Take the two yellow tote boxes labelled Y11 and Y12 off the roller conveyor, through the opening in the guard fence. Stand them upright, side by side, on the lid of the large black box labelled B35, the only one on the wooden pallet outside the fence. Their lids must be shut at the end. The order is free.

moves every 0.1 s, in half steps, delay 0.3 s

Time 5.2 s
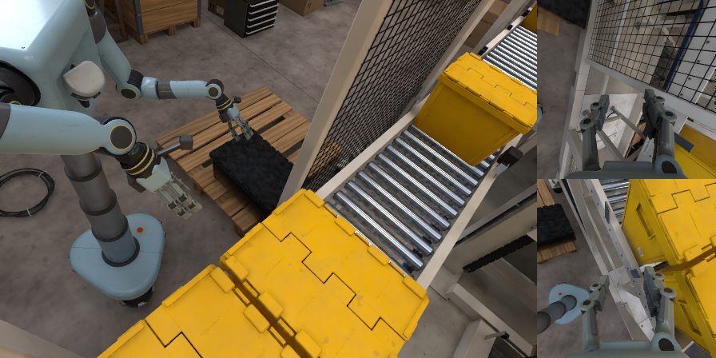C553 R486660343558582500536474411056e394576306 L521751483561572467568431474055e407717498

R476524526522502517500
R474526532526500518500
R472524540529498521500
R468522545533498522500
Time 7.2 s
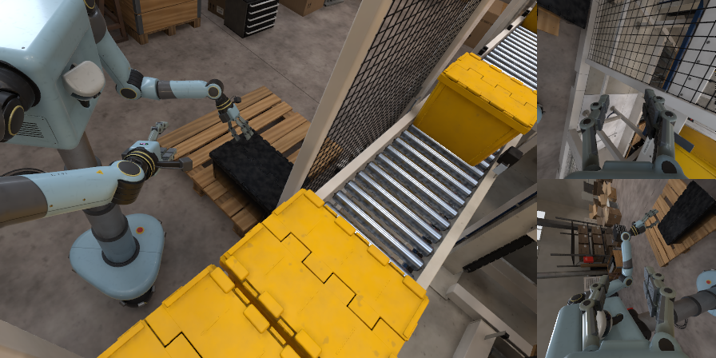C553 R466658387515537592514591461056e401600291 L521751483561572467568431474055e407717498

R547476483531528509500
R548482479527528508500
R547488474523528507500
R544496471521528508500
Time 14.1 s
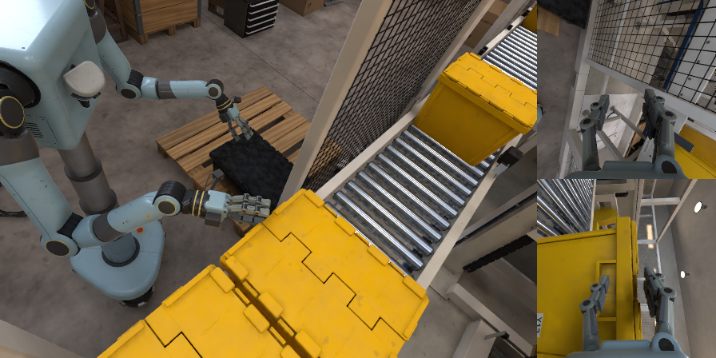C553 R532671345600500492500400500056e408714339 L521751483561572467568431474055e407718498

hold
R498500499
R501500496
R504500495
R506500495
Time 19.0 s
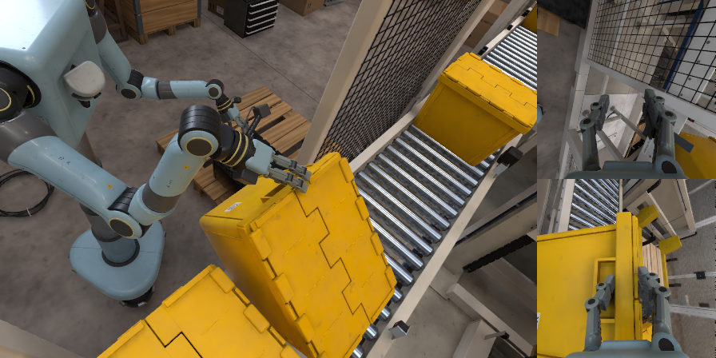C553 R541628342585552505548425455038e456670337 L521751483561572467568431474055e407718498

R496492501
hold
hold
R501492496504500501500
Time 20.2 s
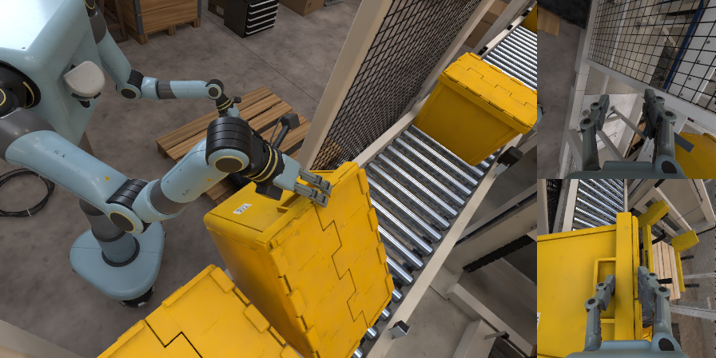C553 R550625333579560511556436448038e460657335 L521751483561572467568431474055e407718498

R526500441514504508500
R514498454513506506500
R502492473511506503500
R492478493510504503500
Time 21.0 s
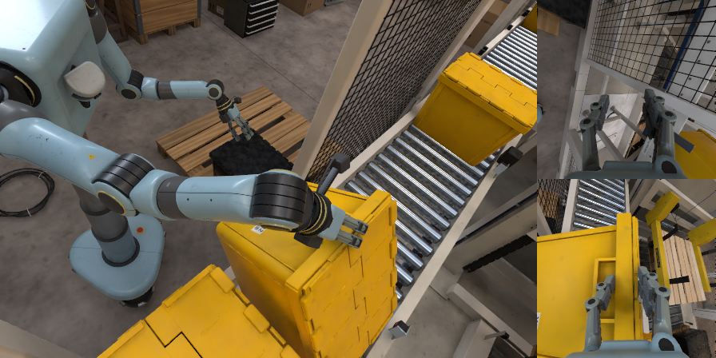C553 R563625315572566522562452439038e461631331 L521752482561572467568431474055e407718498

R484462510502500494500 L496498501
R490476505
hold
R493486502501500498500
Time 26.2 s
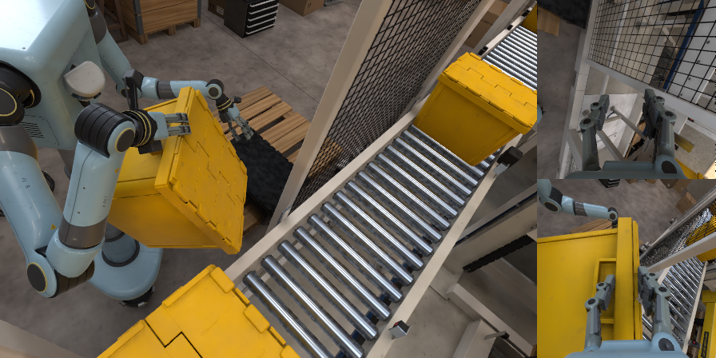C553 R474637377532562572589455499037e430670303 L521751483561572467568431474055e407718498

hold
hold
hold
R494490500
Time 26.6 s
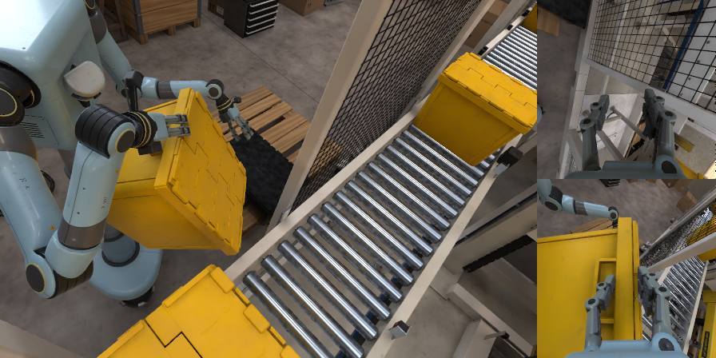C553 R474638377532562571589455499037e430670303 L521751483561572467568431474055e407718498

hold
R495488503502498501500
hold
hold
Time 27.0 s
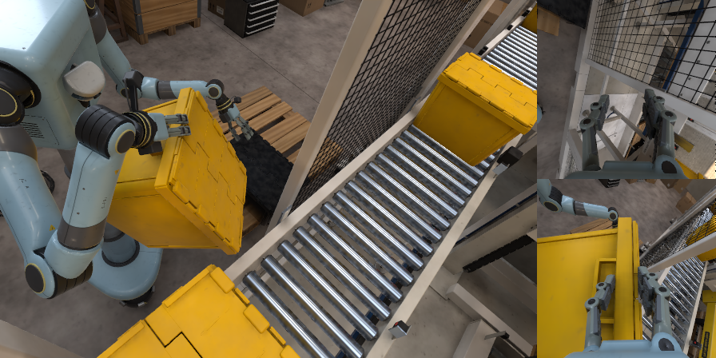C553 R474638377532562571589455499037e430670303 L521751483561572467568431474055e407718498

R498496501
R496502505
R497510511
R497516518
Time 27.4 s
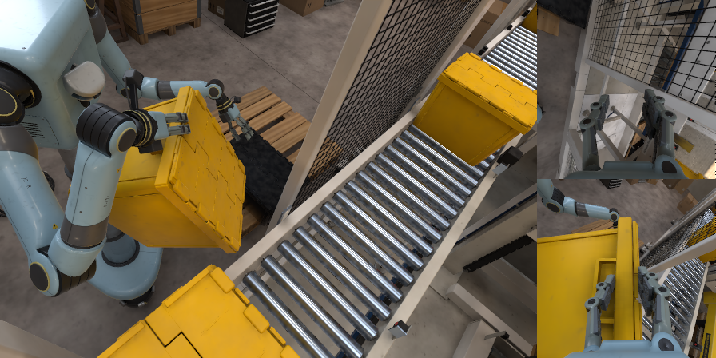C553 R474637377531562572590456500037e431670304 L521751483561572467568431474055e407718498

R498524527502498499500
R497532532502496499500
R495544538
R496552543502498501500
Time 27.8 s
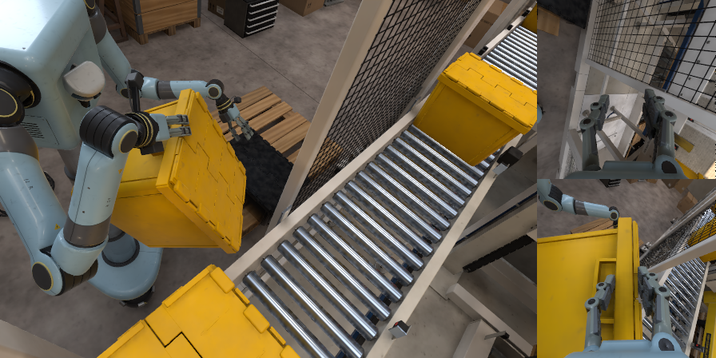C553 R474641379531562572589455500037e431674306 L521751483561572467568431474055e407718498

R498564543502496501500
R498572543
R499578539
R500580535502498501500
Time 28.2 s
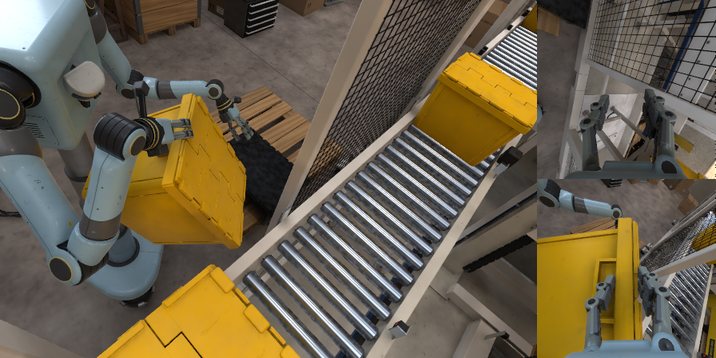C553 R474652387531562572589455501037e431686316 L521751483561572467568431474055e407718498

R500582534
R501584532
R502584530
R502584528
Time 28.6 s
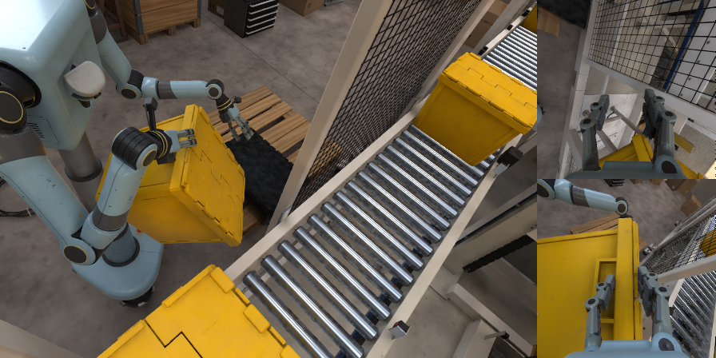C553 R475670396530562573589454503037e424704333 L521751483561572467568431474055e407718498

R503584526
R505584525
R508584523
R508582523502502501500
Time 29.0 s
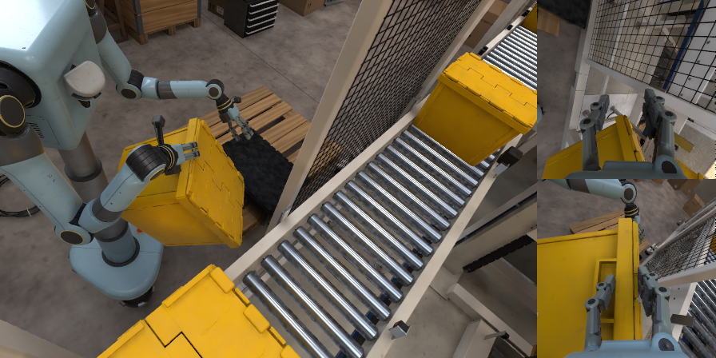C553 R477690403529562573589454503037e410717350 L521751483561572467568431474055e407718498

R508582521502504501500
R510584522502504501500
R511584520502504501500
R513582520502506499500
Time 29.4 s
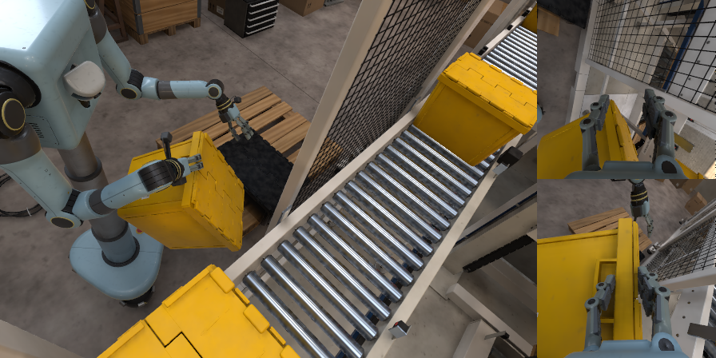C553 R479711408529562573589455503037e397721363 L521751483561572467568431474055e407718498

R513582519502506499500
R516582517502506501500
R516582515502508501500
R518580516500508500500
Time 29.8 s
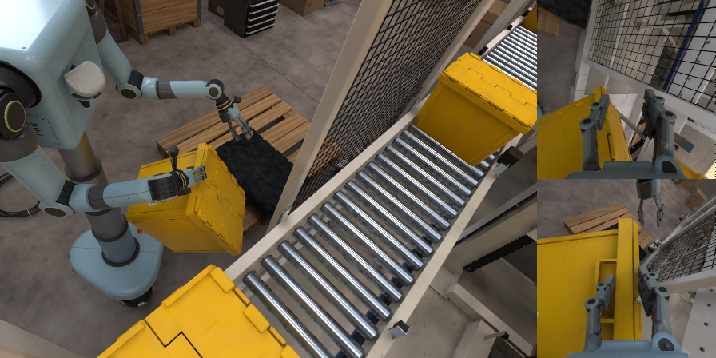C553 R483731413532562572589455500037e389722372 L521751483561572467568431474055e407718498

R521580515500508500500
R525580514501508498500
R528580510502510499500
R531576507502512501500
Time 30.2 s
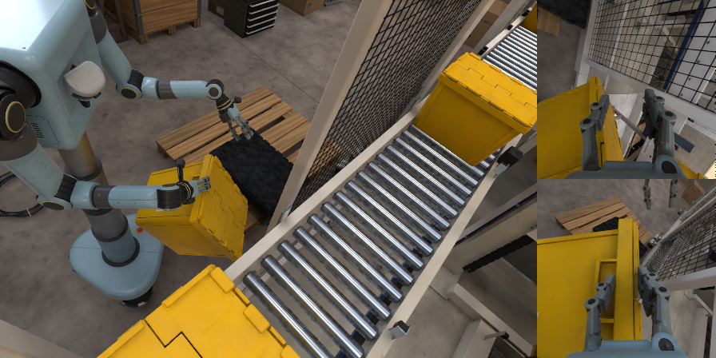C553 R487752417535562570589455496037e387722376 L521751483561572467568431474055e407718498

R534570506500512500500
R534564506500512500500
R532550503501512498500
R529536500502510499500
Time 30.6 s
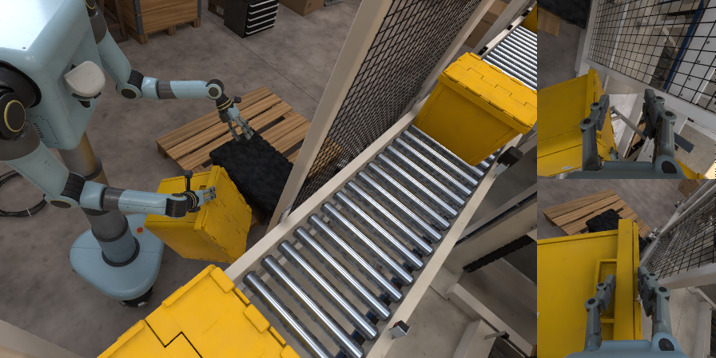C553 R493772420540562568589455489037e391721378 L521751483561572467568431474055e407718498

R526522497502508499500
R522514496500506500500
R516506496500504500500
R509498497
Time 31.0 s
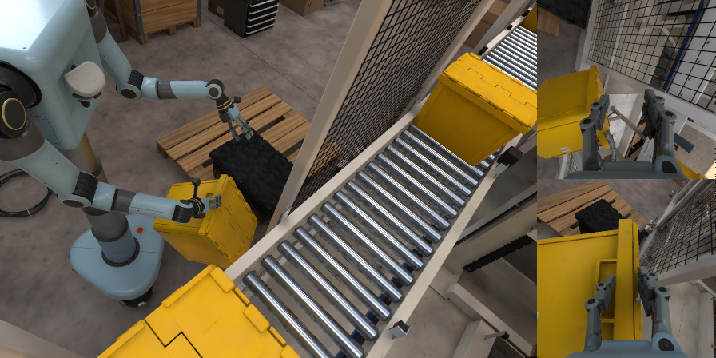C553 R500786422545562564587455482037e400720378 L521751483561572467568431474055e407718498

R503492497502502499500
hold
hold
hold
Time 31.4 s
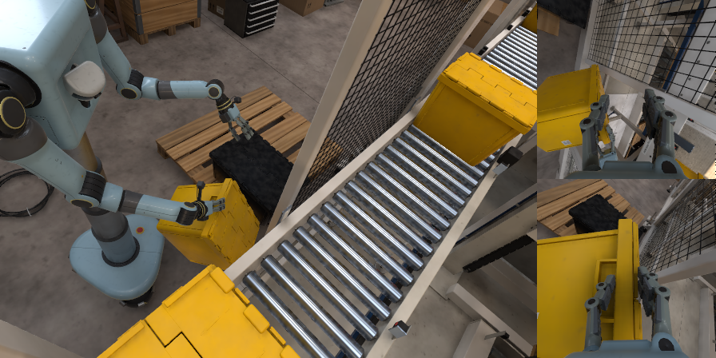C553 R504790421547562563587455479037e405719378 L521752483561572467568431474055e407718498

L487520475493504508500
R499488498 L473542450486510519500
R499486498 L467548436480512523500
R497484497 L466544433480512523500
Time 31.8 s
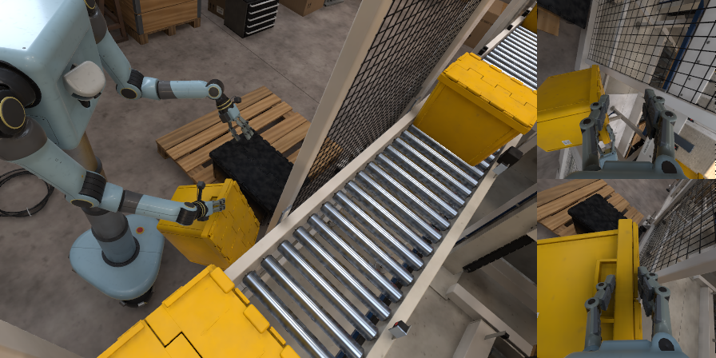C553 R504790421547562562587455479037e405719378 L521751483561572467568431474055e407718498

R498482499 L464540431481512521500
R498480499 L462536430481512521500
R498480499503500497500 L458530431480514523500
R498480499 L455524432481514521500
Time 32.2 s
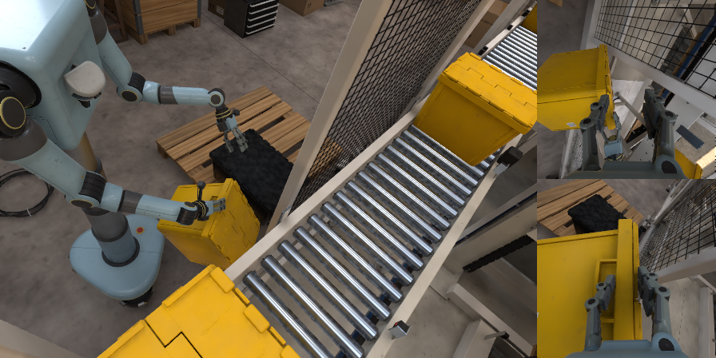C553 R504789421547562562587455479037e405719378 L515761471546576454576439476055e409717494

R496482499 L459520434480514519500
R496484499 L464524431482512518500
R496486499 L485540431488508511500
L504552432
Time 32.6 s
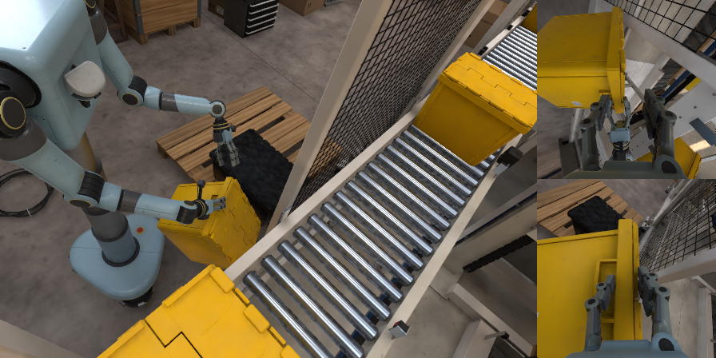C553 R504787421548562563586454479037e403719378 L507768456529574440583449477055e411717488

L510546447
L507534462502498499500
L503516482
R496490499500500500500 L499504496
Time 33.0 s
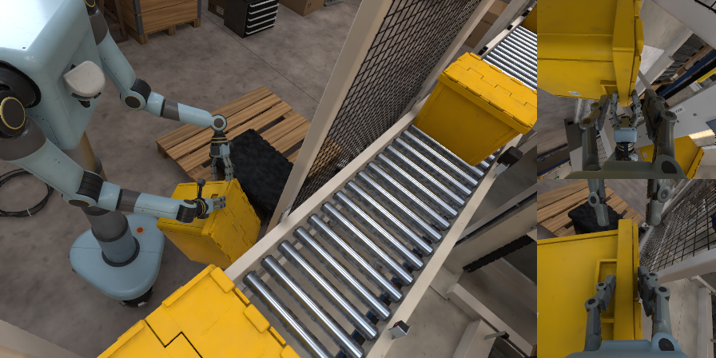C553 R504786421547562563587455479037e403719379 L504777441518570431585454476055e416714482

hold
hold
hold
hold
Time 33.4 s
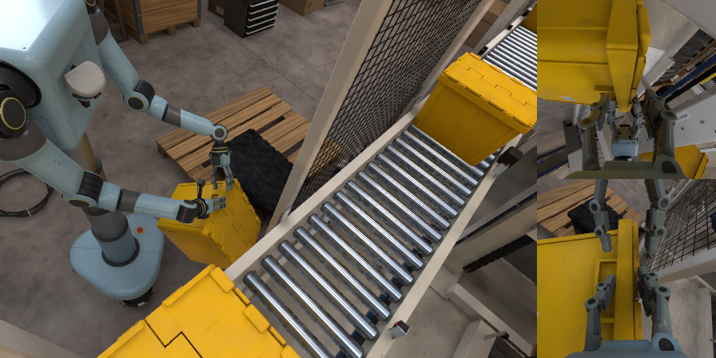C553 R504786421547562562587455479037e403719379 L505782436519571432585454476055e420712479

R497492497 L496496501
R497492495
hold
hold
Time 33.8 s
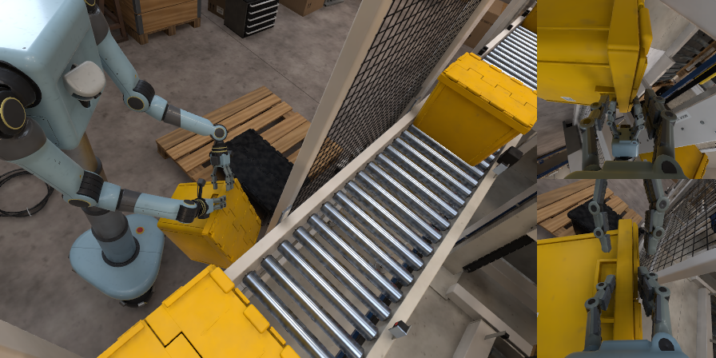C553 R504786421548562563587455479037e403719378 L505782436519571432585454476055e419712479

hold
hold
L502514499499500502496
L507528496501502502500
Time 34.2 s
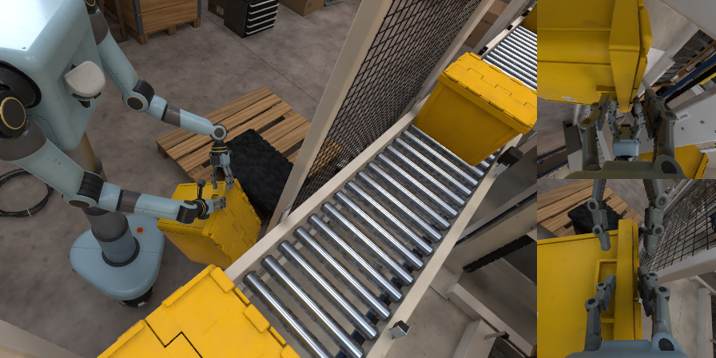C553 R505786421548562563587455479037e403719378 L505782436519571432586454476055e419713479

L511530497
L509522498
L504512499
hold
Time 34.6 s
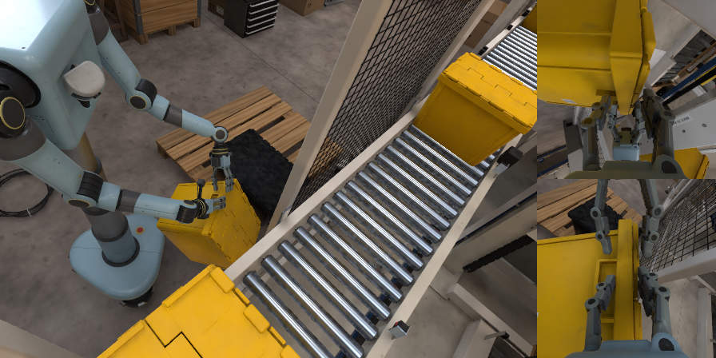C553 R504785421548562563587455479037e403719378 L506785435518571432586455476051e423710479

L499500502500500500500
L498500501
L500500500500500500460
L498498499500500500460
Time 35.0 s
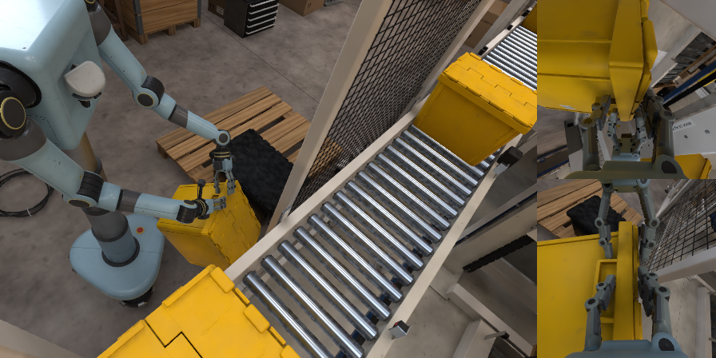C553 R505786421548562562586454479038e403719378 L508788435518571432586455475051e428707479

L498498499501498498460
L498498499501498498490
L498500499500500500490
L498500499500500500490
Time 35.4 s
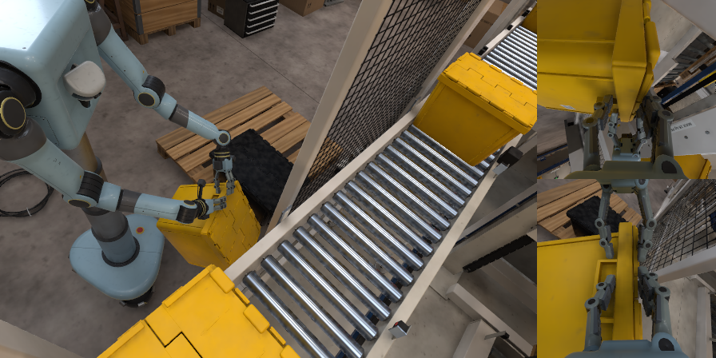C553 R505786421548562562586454479037e403719378 L508788435517571432586456475042e429706480

L498500499500500500490
hold
R496488499
hold
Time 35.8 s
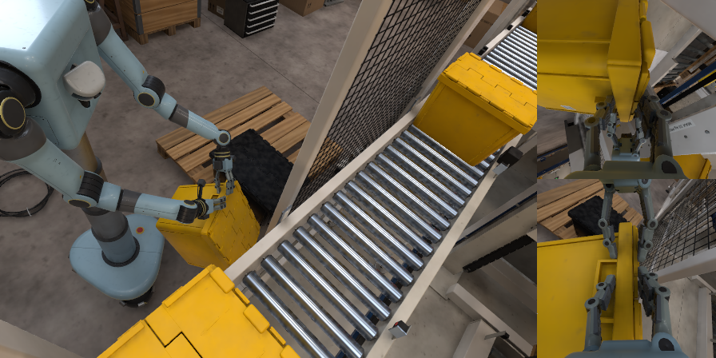C553 R504786421547562562587455479037e403719378 L508788435517571432586456475038e429707479

hold
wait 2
L496500499501498498500
R496490499503500497500
L496498499502498499500
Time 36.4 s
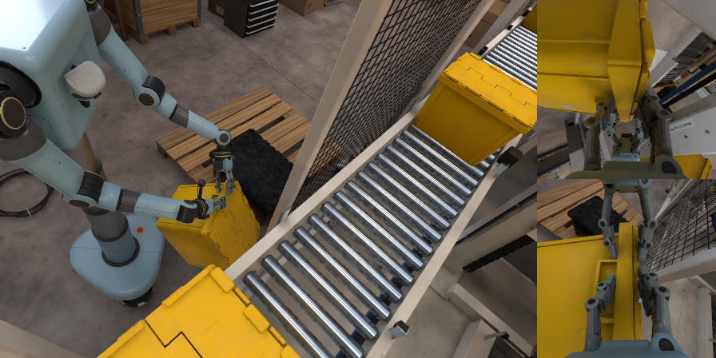C553 R504786421547562562587455479037e403719378 L508788435517571432586456475038e429706480

R497490497505500497500 L496496499502498499500
L496496499502500499500
R497490497503502497500 L496496499501500496500
R496490499503502497500
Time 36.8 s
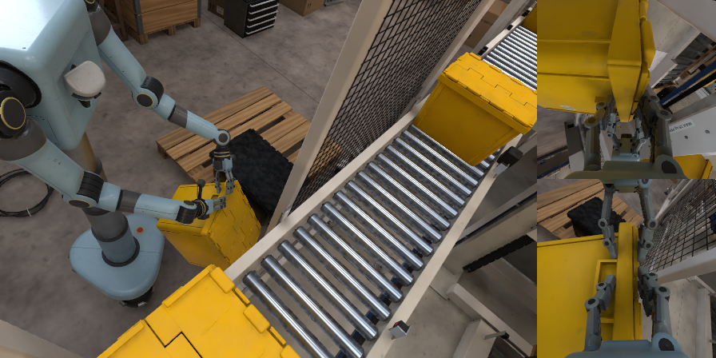C553 R504786421548561563586454479037e403719378 L508788435518572433586455475038e428707479

R496490499
L496498499
L496498499500500500510
L496498499501500498509
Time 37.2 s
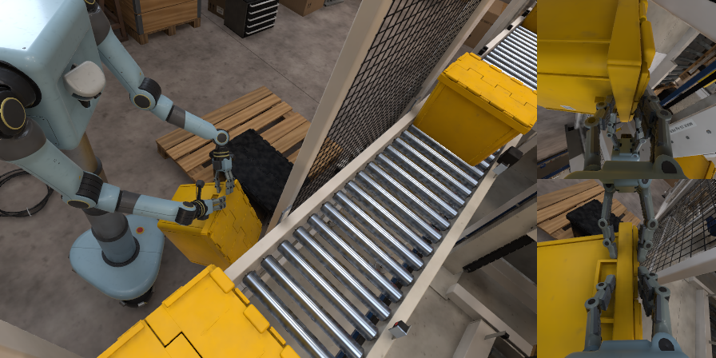C553 R504786421549559564586453478037e403719378 L508788435519573434585454474038e426709479

hold
hold
hold
L500498500
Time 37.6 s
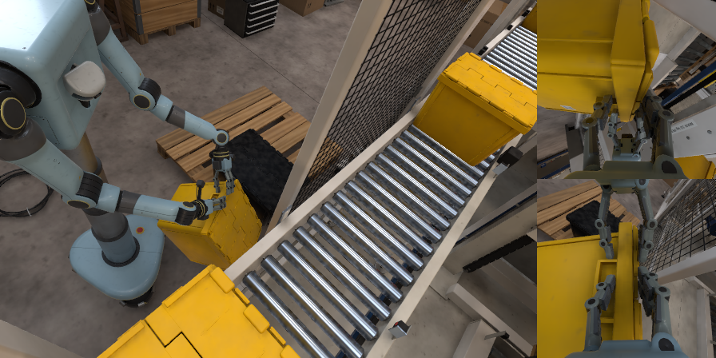C553 R504785421549559564586454477037e403719378 L507788435519573435585454474047e425709478

L500500500
L500500500
hold
hold
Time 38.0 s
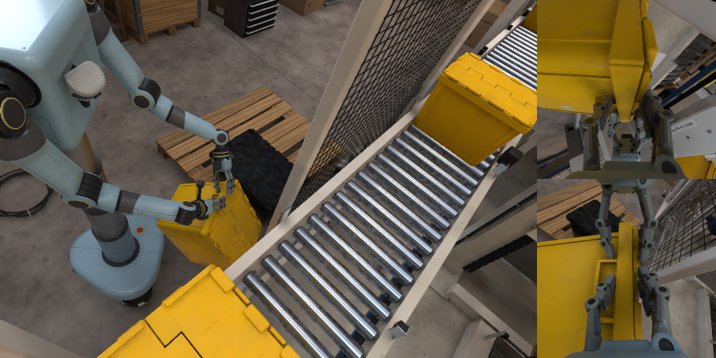C553 R504786421549559564586454477037e403719378 L507788435519573434585454474047e425709478

hold
L500498500500500500460
L500498500500500500460
L500498500501500498460
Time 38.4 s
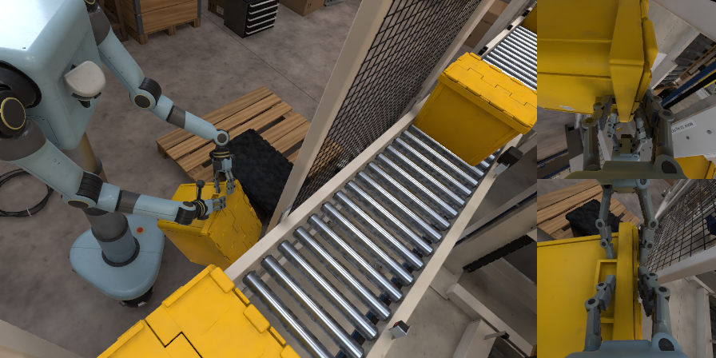C553 R504786421549559564586454477037e403719378 L508788435519573434585454474047e426709478

L498500499501500498490
L498498499500500500490
L498498499500500500490
L498498499500500500490
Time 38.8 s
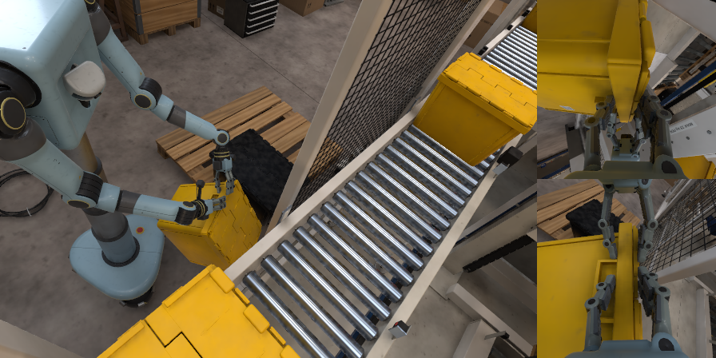C553 R504786421549559564586453478037e403719378 L508788435519573434585454474038e426708478

hold
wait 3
R498492501503500497500 L499498502502500499500
R499492504505500497500 L500496506505500497500
R498492506507500498500 L500496508505500497500
